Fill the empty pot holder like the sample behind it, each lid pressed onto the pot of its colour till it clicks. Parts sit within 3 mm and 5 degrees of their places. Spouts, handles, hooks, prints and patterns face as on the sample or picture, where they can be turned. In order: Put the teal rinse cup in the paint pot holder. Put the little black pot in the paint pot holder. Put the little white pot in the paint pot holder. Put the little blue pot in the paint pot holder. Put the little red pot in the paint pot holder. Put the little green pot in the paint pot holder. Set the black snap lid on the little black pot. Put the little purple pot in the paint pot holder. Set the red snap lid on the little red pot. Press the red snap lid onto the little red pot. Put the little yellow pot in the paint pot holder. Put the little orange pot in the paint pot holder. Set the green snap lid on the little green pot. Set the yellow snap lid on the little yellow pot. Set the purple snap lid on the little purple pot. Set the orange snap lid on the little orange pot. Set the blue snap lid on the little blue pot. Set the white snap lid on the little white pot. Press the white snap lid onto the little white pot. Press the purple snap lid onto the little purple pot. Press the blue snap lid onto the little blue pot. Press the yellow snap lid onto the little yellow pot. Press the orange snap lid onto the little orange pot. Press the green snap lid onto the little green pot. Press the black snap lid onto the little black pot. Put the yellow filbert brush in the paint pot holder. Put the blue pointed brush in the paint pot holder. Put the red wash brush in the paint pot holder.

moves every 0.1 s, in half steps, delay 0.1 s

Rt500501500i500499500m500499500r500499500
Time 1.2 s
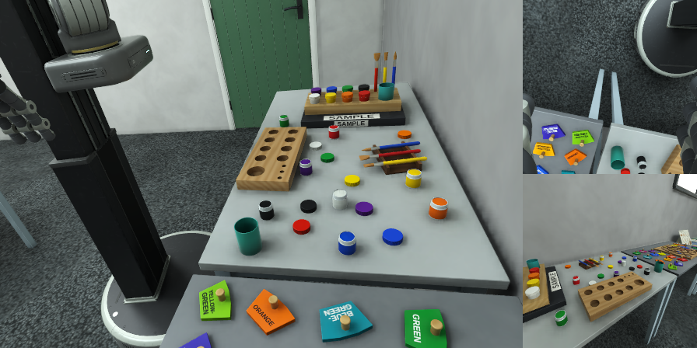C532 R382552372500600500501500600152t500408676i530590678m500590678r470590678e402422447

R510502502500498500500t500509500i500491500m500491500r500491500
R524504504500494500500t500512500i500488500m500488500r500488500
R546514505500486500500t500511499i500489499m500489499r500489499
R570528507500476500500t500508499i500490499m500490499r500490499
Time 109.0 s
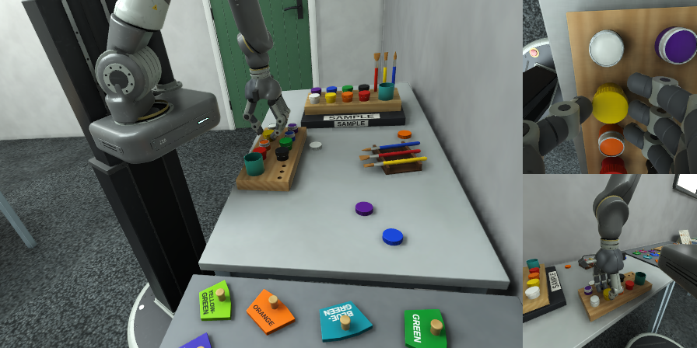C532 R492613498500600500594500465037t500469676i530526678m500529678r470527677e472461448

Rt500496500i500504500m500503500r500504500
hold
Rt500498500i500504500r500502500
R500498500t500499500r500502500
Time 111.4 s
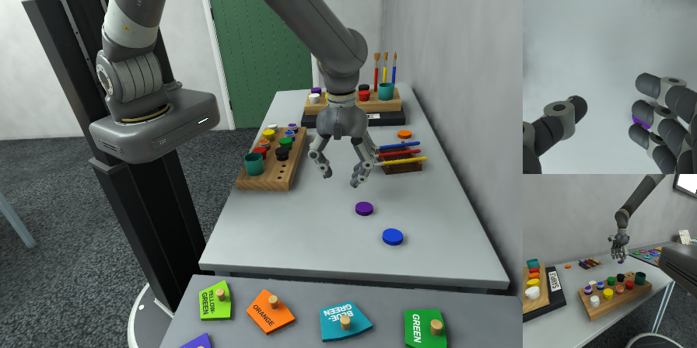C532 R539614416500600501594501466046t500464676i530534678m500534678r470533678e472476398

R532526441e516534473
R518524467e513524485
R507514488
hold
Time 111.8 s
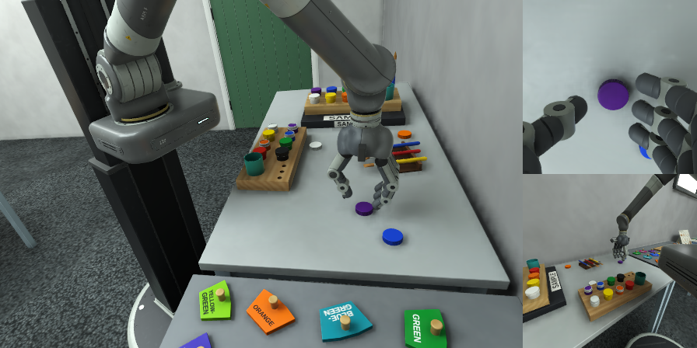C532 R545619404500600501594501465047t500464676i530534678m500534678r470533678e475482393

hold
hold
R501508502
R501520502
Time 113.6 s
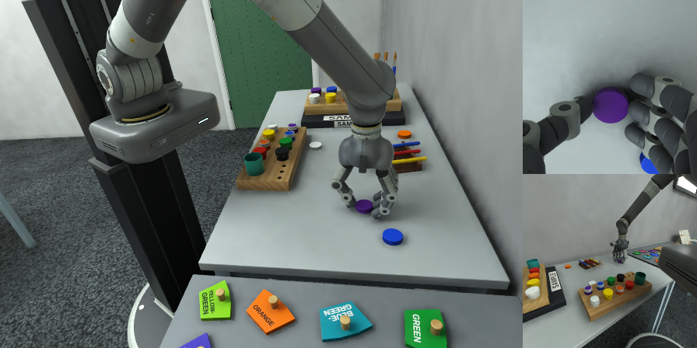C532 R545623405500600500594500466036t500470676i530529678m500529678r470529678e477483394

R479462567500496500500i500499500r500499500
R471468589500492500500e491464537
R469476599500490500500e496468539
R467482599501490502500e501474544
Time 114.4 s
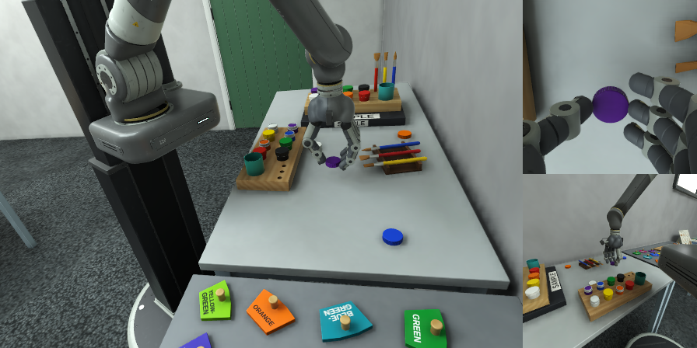C532 R532613446501600500598499478036t500470676i530528678m500529679r470528678e475469413

R469490603501490502500
R469490603501490502500
R466490602501490502500
R466490602502490499500
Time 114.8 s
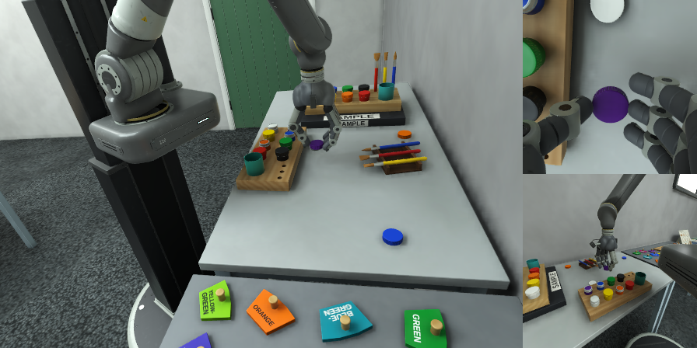C532 R524610469500600499599500486036t500470676i530528678m500529679r470528678e477467425

R469490603502490499500
R469492603500490500500e516504548
R468494601501490502500
R469494599503490501500
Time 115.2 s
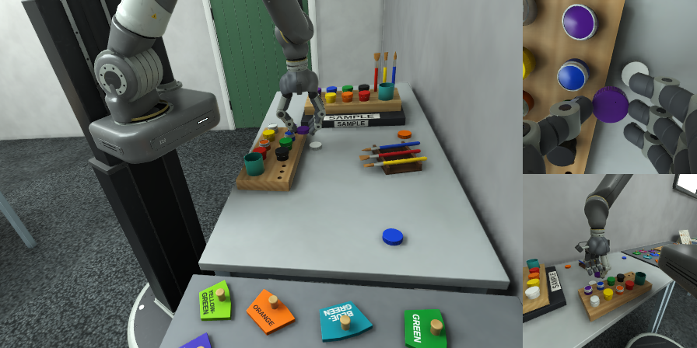C532 R517609492500600500600500494036t500470676i530528678m500529679r470528678e480467436

R472496591502490499500
R478504566500492500500
R487508539t500504499m500495499r500499500
R494506516
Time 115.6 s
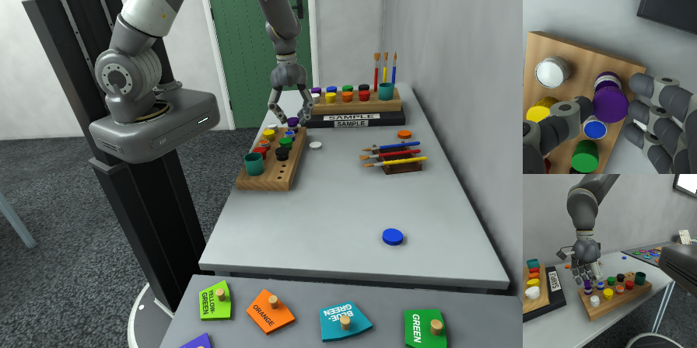C532 R512609507500600499600500499036t500470676i530528678m500529679r470528678e483469446

hold
hold
hold
R502506499
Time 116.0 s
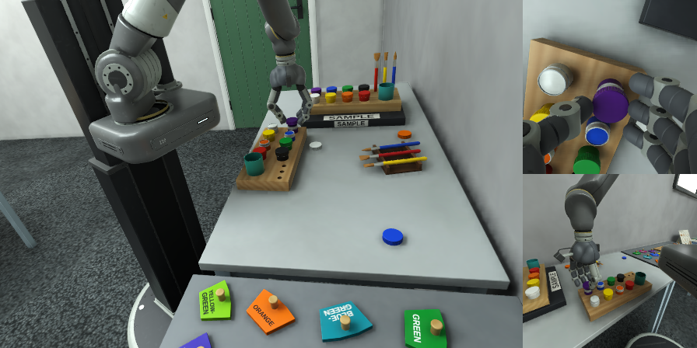C532 R512609508500600500600500499036t500470676i530528678m500529679r470527678e483469446

R499512498
R499518498
R500518500t500503500m500496499
R500512500t500501500m500499500
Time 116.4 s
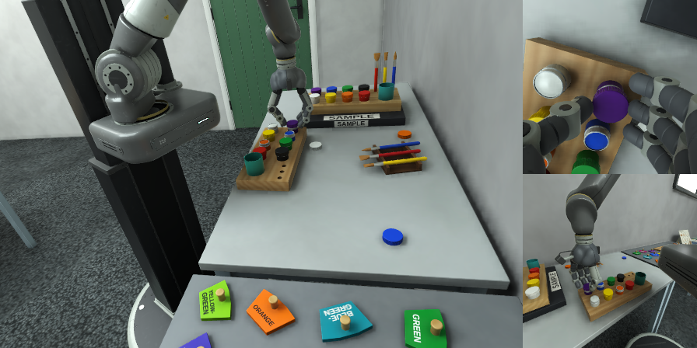C532 R512613508500600500600500499036t500470676i530528678m500529679r470527678e485471447

Rt500499500i500501500m500501500r500501500
Rt500498500i500503500m500502500r500503500
R500500500t500496500i500504500m500503500r500504500
Rt500496500m500504500r500504500
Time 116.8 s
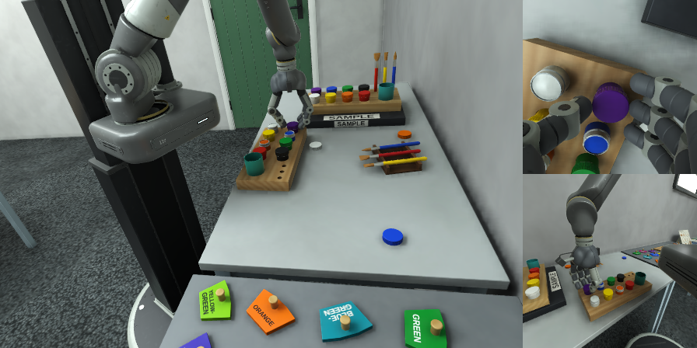C532 R512613508500600500600500499040t500468676i530530678m500531679r470529678e485471447

Ri500502500m500503500r500503500
R500498500i500502500m500501499r500502500
R502486499
R510472498t500498500i500502500r500502500
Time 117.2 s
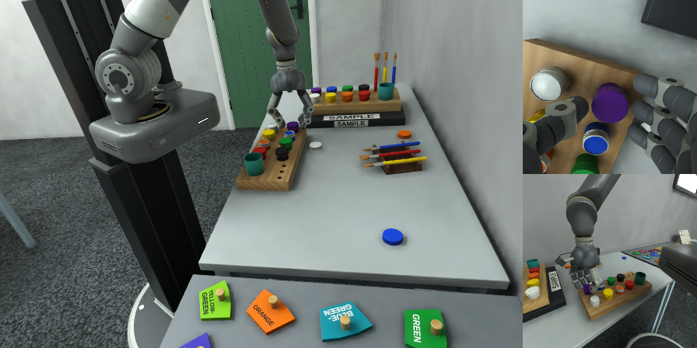C532 R512612508500600500600500499045t500465676i530533678m500533678r470532678e485470447

R533470491m500501500
R560478487
R584490485500502500500e527526477
R595500482500504500500
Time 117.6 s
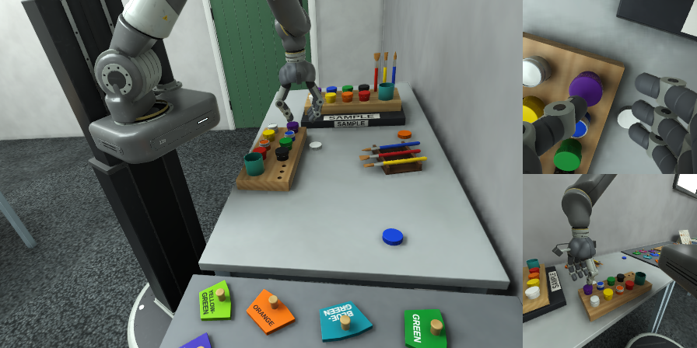C532 R525607505500600500600500498047t500464676i530534678m500534678r470534678e486472442

R598506478
R599508480500502500500
R599510480499502498500
R599514480501502497500
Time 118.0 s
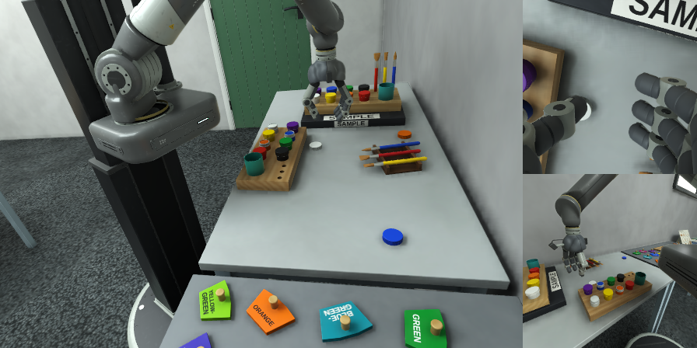C532 R547609501499600500600501496047t500464676i530534678m500534678r470534678e495482441

R597514481501504497500
R596514479499504498500
R597516481
R597516481499502498500e537566509
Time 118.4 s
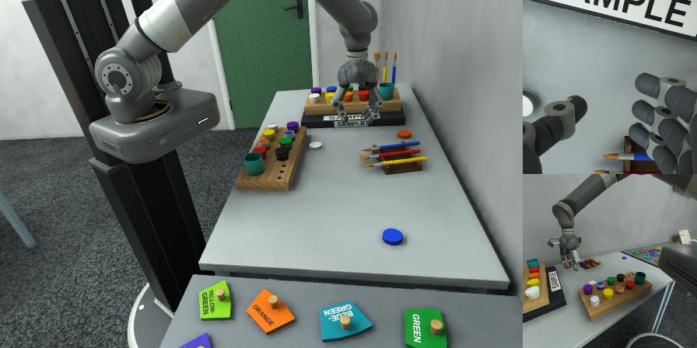C532 R569612497499600500600501494047t500464676i530534678m500534678r470534678e503494442

R598516478501504497500
R596518479501504497500
R593518483
R586518486499502498500
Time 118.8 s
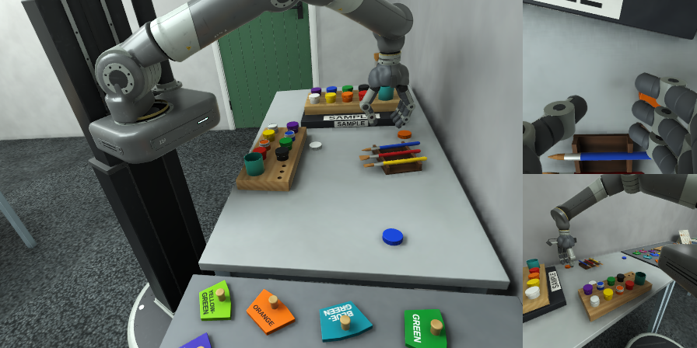C532 R590616492499600500600501492047t500464676i530534678m500534678r470534678e510511447

R563516488
R540512492
R520506495
hold
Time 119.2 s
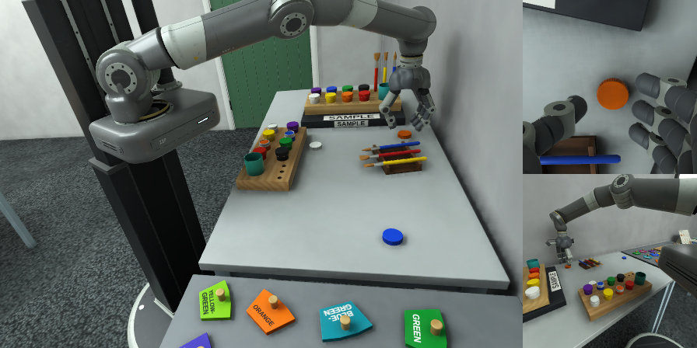C532 R600619490499600500600501491047t500464676i530534678m500534678r470534678e513523453

hold
hold
R500508500
R501518502
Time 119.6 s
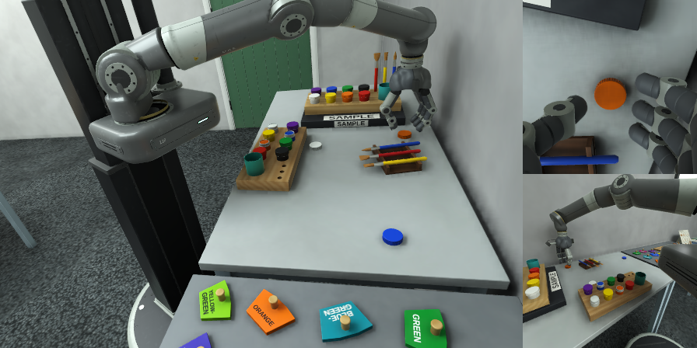C532 R600620490500600500600500491047t500464676i530534678m500534678r470534678e513523453

R501528502
R500530500t500505500i500496500m500496500r500496500
R500522500t500506500i500495500m500495500r500495500
R500512500
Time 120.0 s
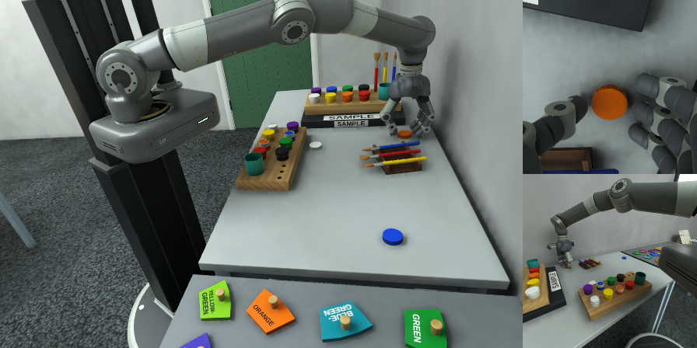C532 R600626490500600500600500491041t500467676i530531678m500531678r470531678e514527454

Rt500501500i500500501m500499500r500500501
Rt500504499i500499500m500499500r500499500
Rm500498500
Rt500505499i500498500r500497500
Ri500498499m500497499r500498499
Rm500496499
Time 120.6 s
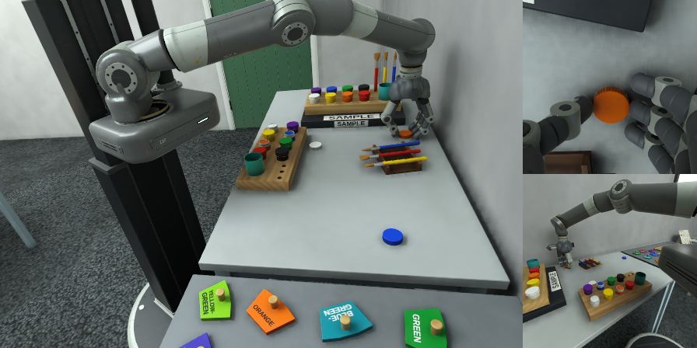C532 R600626490500600500600500491036t500471676i530528678m500530678r470528678e514527454

R498498501i500498499r500499499
R494486501i500499500r500499500
R487474500
R463472497
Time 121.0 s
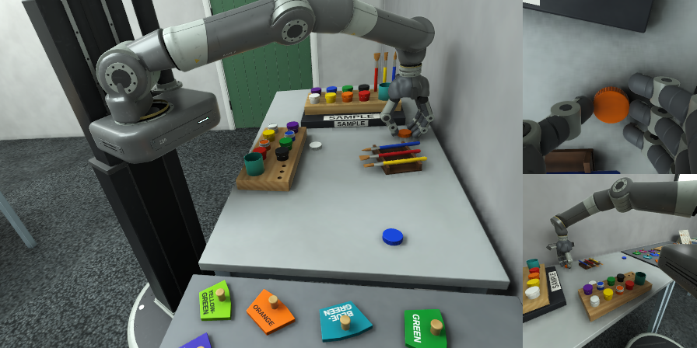C532 R599624491500600500600500491036t500471676i530527677m500530678r470527677e513523452

R440476495500502500500
R420478493e476416445
R408478492
R402478493
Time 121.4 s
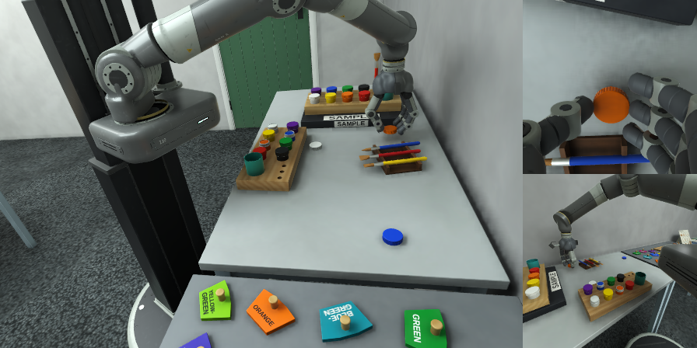C532 R583619489501600500600499490036t500471676i530527677m500530678r470526677e508505441

R401480496
R399482497
R397482493
R397482493
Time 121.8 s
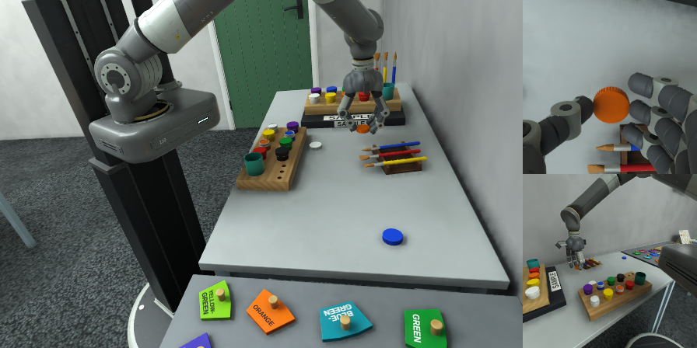C532 R560614488501600500600499490036t500471676i530527677m500530678r470526677e499488435

R398482495
R398482495e454448482
R400484494e453452484
R400484494
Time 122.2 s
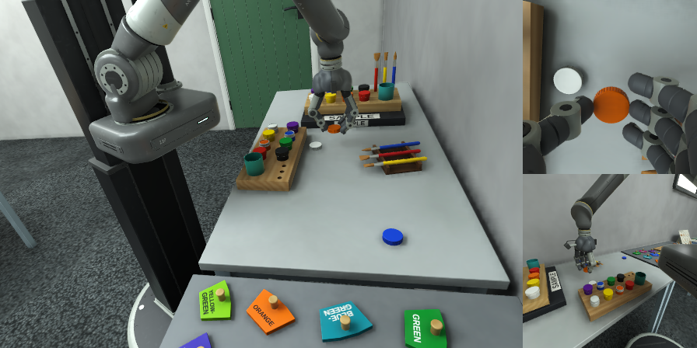C532 R538611486501600500600499490036t500471676i530527677m500530678r470526677e488475432

R398484495
R398486495
R400488494501500502500
R400490494
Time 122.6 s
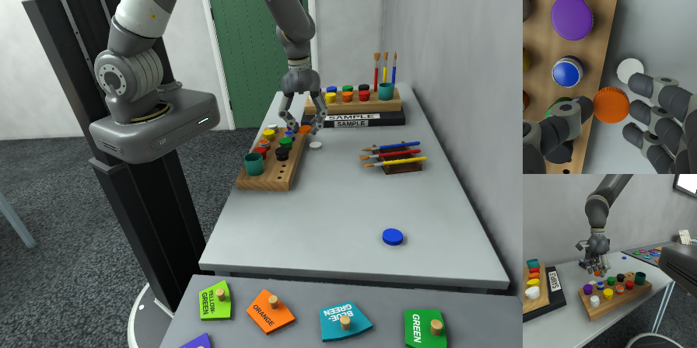C532 R515607485501600500600499490036t500471676i530527677m500530678r470526677e475464433

R398492495
R401496496
R409500494
R431510495
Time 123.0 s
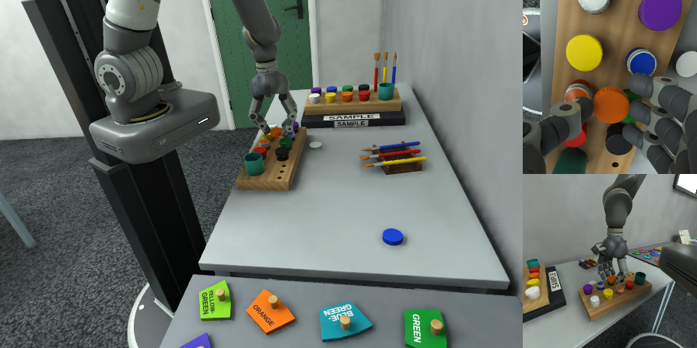C532 R493606484501600500600499490036t500471676i530527677m500530678r470526677e463456437

R460518499e505502506
R483516501
R496508500
hold
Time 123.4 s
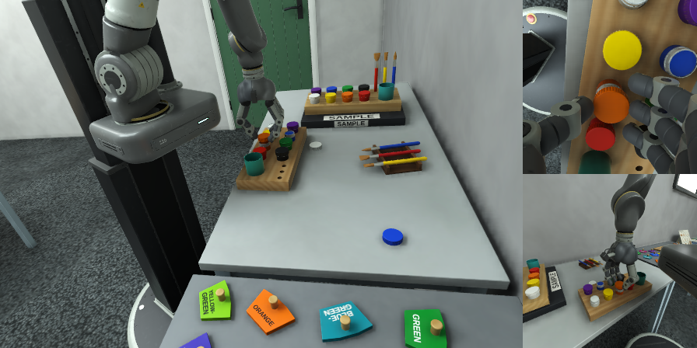C532 R487609484500600500600500490036t500471676i530527677m500530678r470526677e464456438

hold
R502506499
R499512498
R499516498
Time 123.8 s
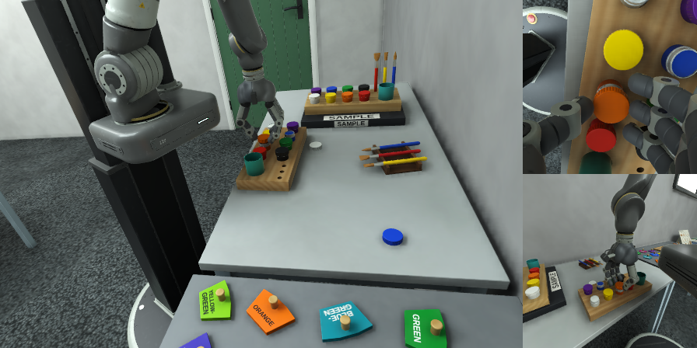C532 R487611483500600500600500490036t500471676i530527677m500530678r470526677e465456438

R500518500t500502499
R500512500t500501500m500499500
R500504500t500499500i500501500m500501500r500501500
Rt500498500i500503500m500502500r500503500
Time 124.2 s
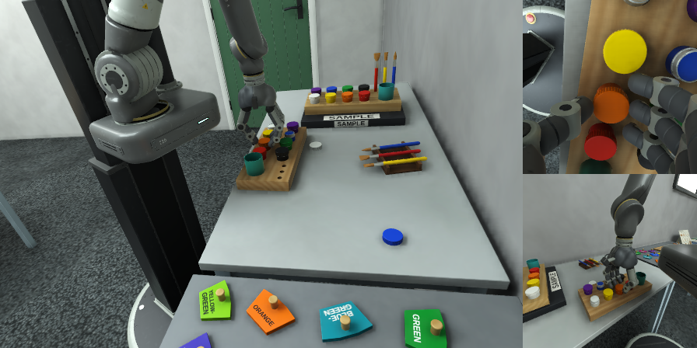C532 R487613483500600500600500490037t500470676i530527677m500531678r470526677e467458440

Rt500496500i500504500m500503500r500504500
Rt500496500i500504500m500503500r500504500
Rt500496500m500502500r500503500
R499498498i500502500m500499500r500502500
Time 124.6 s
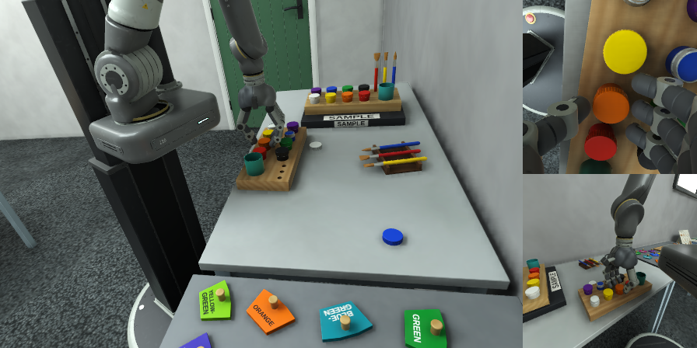C532 R487613483500600500600500490044t500466676i530531677m500534678r470531677e467458440

R503486496m500499500r500502501
R507472488t500498500i500502501m500500499r500502501
R522472463m500501500
R538480436r500501500
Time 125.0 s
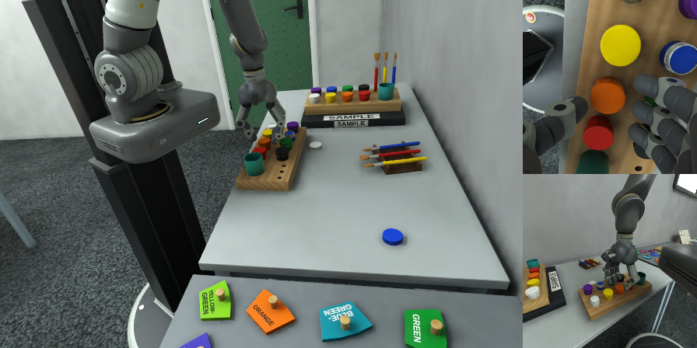C532 R490609479501600500600499490046t500464676i530533678m500533678r470533678e462455435

R552490418i500501500
R557496409
R558502407
R559504408e506518442
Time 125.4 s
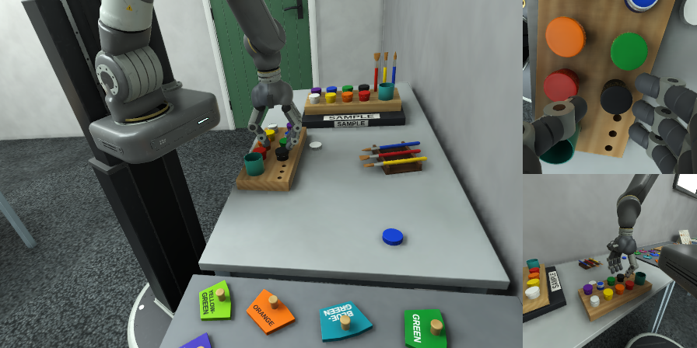C532 R502608460500600501600500490047t500464676i530534678m500534678r470533678e461457423

R558506407e508522441
R558508407
R557510409
R557512409
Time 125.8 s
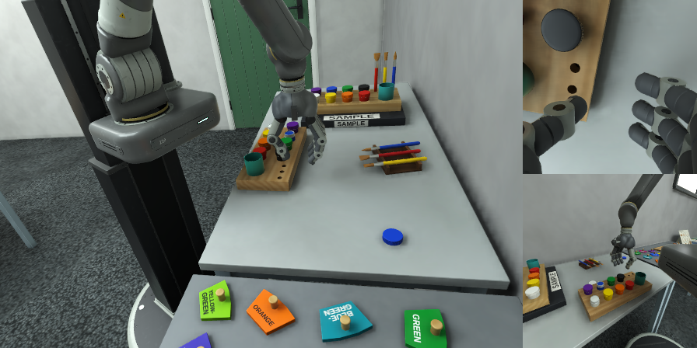C532 R515609440500600501600500490047t500464676i530534678m500534678r470533678e462462410

R559512408
R558510407
R556510407e510536451
R557512409e511540453
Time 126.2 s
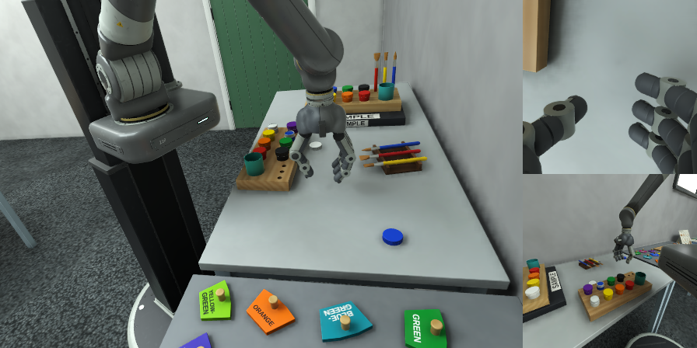C532 R528612419500600501600500491047t500464676i530534678m500534678r470533678e465470399

R559514408e515540457
R559512408e517542461
R557512409e516544464
R555514410e520548467
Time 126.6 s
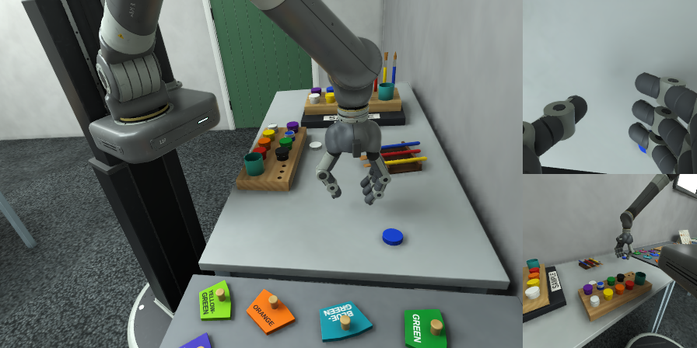C532 R541615399500600501600500490047t500464676i530534678m500534678r470533678e468480389

R556516412e520550468
R552516418e520548473
R539514437e517538481
R525512459
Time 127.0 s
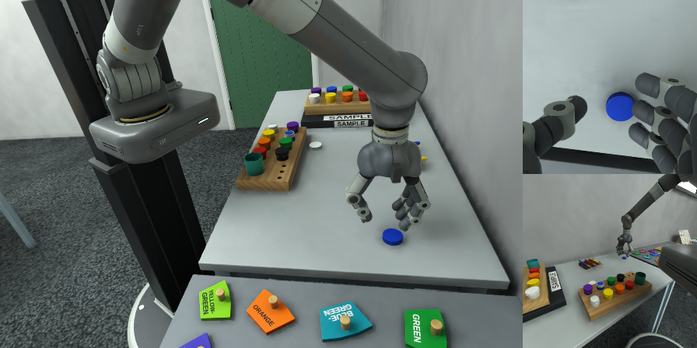C532 R552618381500600501600501490047t500464676i530534678m500534678r470533678e473490383

R511506481
hold
hold
R501500502
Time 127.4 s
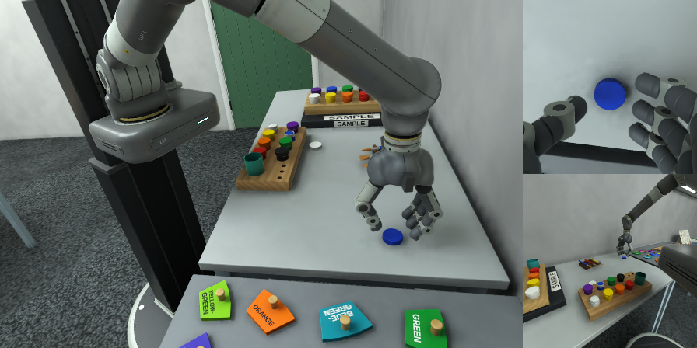C532 R553619379500600500600500490047t500464676i530534678m500534678r470533678e474492382

hold
R500510500
R498520501
R500528500
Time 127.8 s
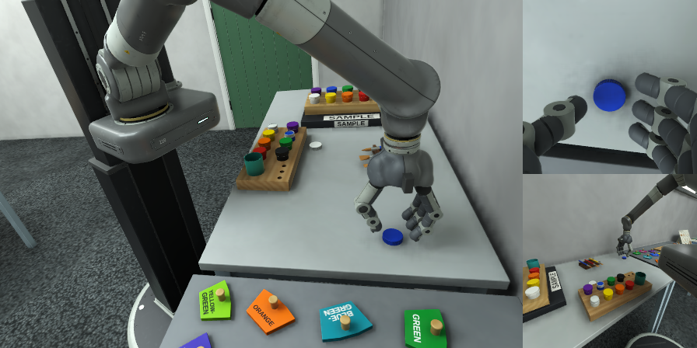C532 R554622379500600500600500490047t500464676i530534678m500534678r470533678e475493382

R500530500t500504500i500496500m500496500r500495500
R500522500t500505500i500495500m500495500
R500512500t500505500i500495500m500495500r500495500
Rt500501500i500499500m500499500r500499500
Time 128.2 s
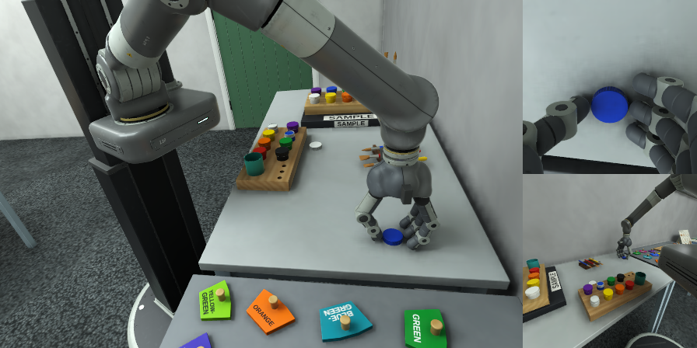C532 R554626379500600500600500490039t500468676i530530678m500530678r470529678e476496381

Rt500503499i500498499m500498499r500498499
Rt500504499r500498499
hold
Ri500499500m500498500
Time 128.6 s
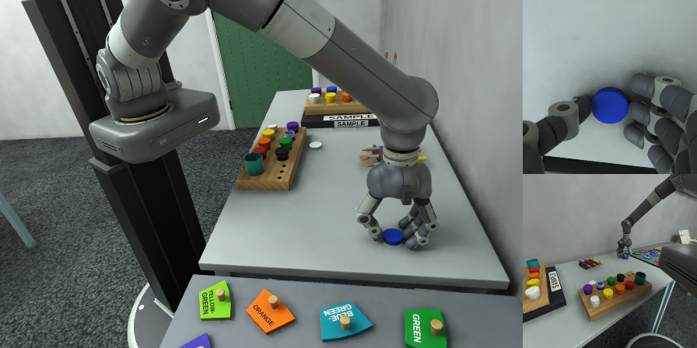C532 R554626379500600500600500490037t500469675i530528677m500530678r470527677e476496381

hold
R499498503
R498486505r500499500
R494474516m500497499
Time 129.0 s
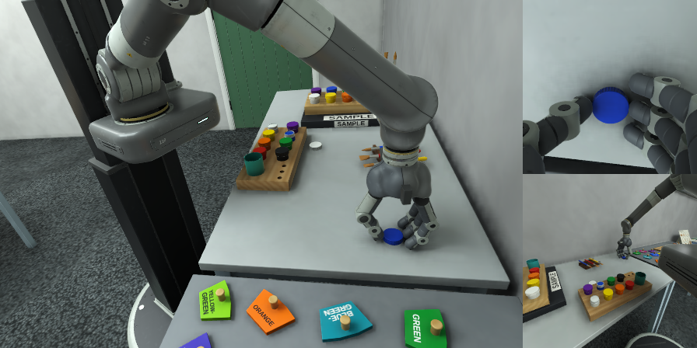C532 R554625379500600500600500490037t500470675i530527677m500530678r470527677e476495382

R483470543
R471474571
R465478589e488456530
R462478597e489456534
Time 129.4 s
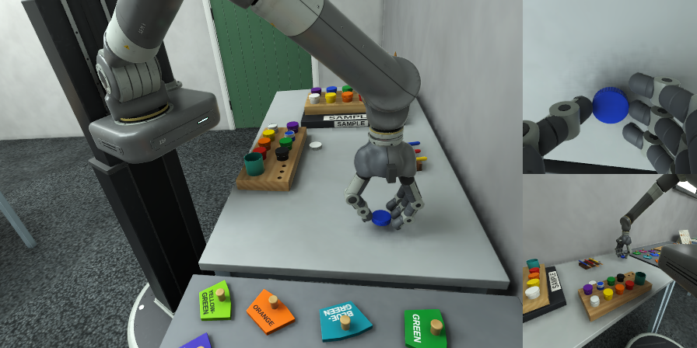C532 R548619393501600500600499490037t500470675i530527677m500530678r470526677e473486387

R459480601e494456538
R460480603e495458542
R462482602e496464544
R461482600e497466546
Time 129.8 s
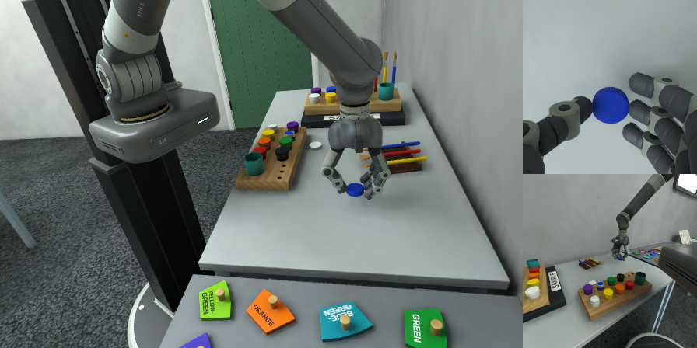C532 R539615416501600500600499490037t500470675i530527677m500530678r470526677e472476397

R461482600e499468545
R460482603e499470545
R460484603
R461486600
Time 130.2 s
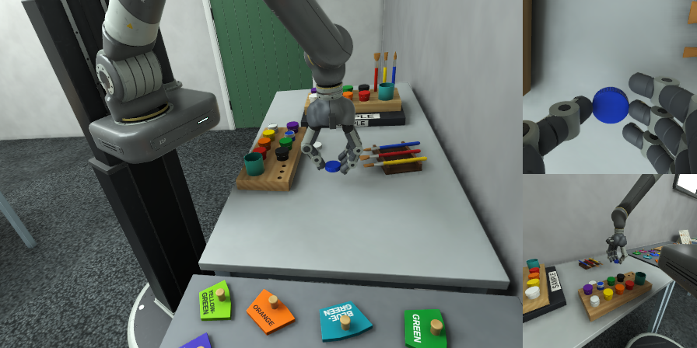C532 R530611439501600500600499490037t500470675i530527677m500530678r470526677e471469408

R461484600
R459486601
R459486601
R462488602e506490546
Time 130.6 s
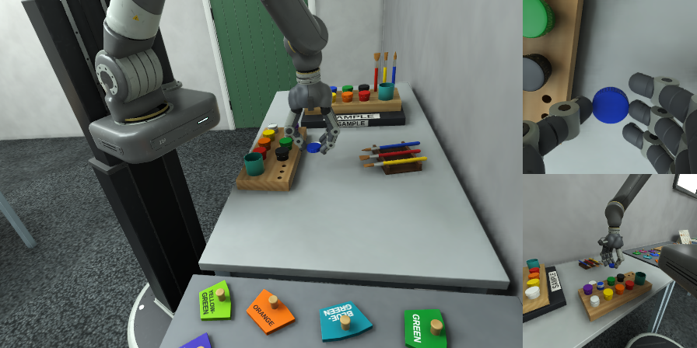C532 R521608461501600500600499490037t500470675i530527677m500530678r470526677e471464420

R462490602e510494544
R461492600
R462496597
R464502592
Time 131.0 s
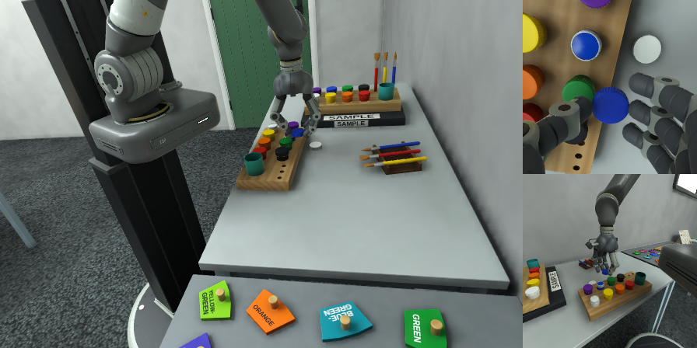C532 R512606484500600500600499490037t500470675i530527677m500530678r470526677e473462432

R475512565
R486520535
R493514514
hold
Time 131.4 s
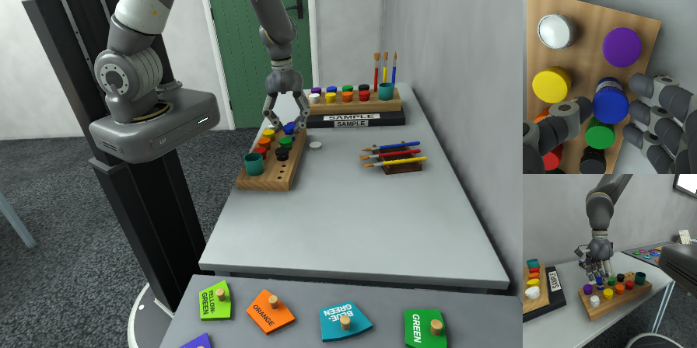C532 R508609494500600500600500490037t500470675i530527677m500530678r470526677e477464439

hold
hold
R501506497
R501514497
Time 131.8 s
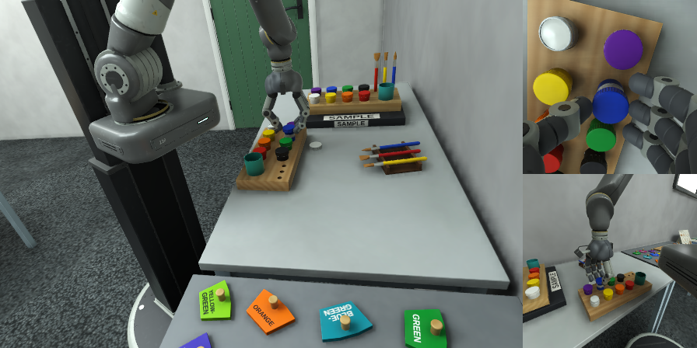C532 R508610493500600500600500490037t500470675i530527677m500530678r470526677e477464439

R499518498
R500516500t500502500
R500510500t500501500m500499500
R500506500t500499500i500501500m500501500r500501500
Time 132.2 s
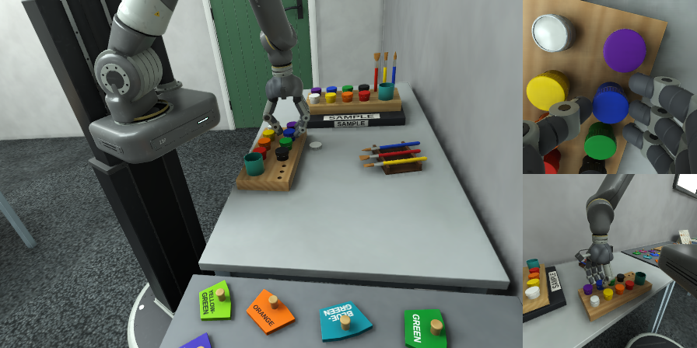C532 R508613493500600500600500490037t500469676i530527677m500530678r470526677e479466440

Rt500498500i500503500m500502500r500503500
R500500500t500497500i500504500m500503500r500504500
Rt500497500
Ri500502500m500501500r500503500
